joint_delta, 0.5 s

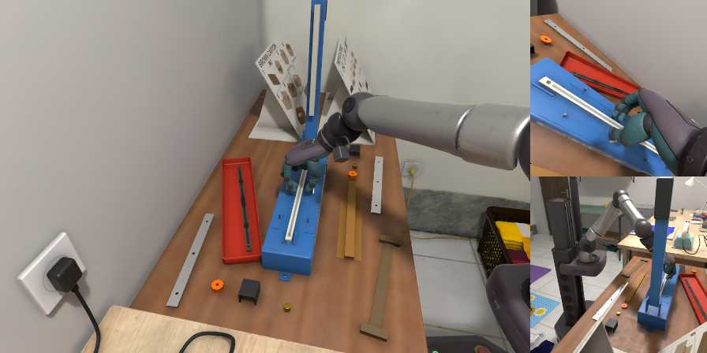R joints -13 38 -71 94 70 51 -66, 533 -282 92, 0 -6 -100, 97 -26 1, 18, tips 15 29 125, 24 62 126, 7 62 126, -10 41 58, -21 38 54. Torso joints 516. Base. Camera 607 360 596, 1 -81 -59, -100 1 -4

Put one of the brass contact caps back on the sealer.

R507477474505479508468498t500502500i500500500m500499500r500499506l501500504 B500500500
